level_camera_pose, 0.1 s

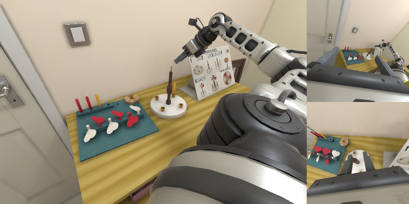R 122 216 625, -54 73 42, 61 -1 79, 31. L -346 -13 -64, 9 17 98, 98 -20 -5, 110. Base. Head -58 37. Camera 486, 0 60 80, 100 0 0
R530554406446573542561499579031 L413497234509517598598480495110 B500500500 E500500

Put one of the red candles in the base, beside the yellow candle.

R524550403447573543562499578031
